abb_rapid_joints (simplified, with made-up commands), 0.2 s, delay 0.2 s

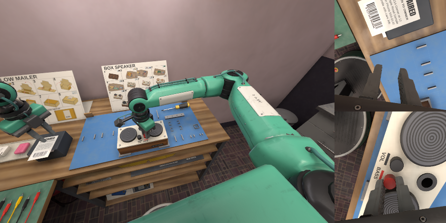R joints 88 25 -92 113 87 -88 -28, 478 -31 101, 0 -1 -100, 90 43 -1, 19. L joints 121 60 -121 110 -77 82 100, 536 344 181, -1 0 -100, 82 -57 0, 27. Torso joints 579. Base. Camera 133 -24 574, 68 -23 -70, -32 -95 0
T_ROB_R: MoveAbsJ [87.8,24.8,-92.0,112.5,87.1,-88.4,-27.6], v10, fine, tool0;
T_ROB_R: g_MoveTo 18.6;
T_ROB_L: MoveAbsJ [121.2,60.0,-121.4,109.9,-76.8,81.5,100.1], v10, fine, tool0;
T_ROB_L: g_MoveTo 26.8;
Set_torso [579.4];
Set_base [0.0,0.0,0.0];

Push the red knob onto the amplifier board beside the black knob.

T_ROB_R: MoveAbsJ [86.9,24.8,-92.6,112.2,85.9,-87.8,-27.9], v30, fine, tool0;
T_ROB_R: g_MoveTo 0.2;
T_ROB_L: MoveAbsJ [121.1,59.8,-121.4,109.7,-76.7,81.5,100.0], v10, fine, tool0;
